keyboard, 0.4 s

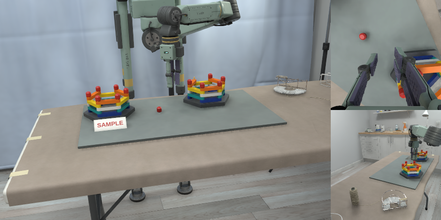R 11 354 1243, 0 100 1, 43 -1 90, 33. Base. Camera 470, -2 36 93, 100 4 0

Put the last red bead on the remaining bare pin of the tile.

> a44 f48 s36
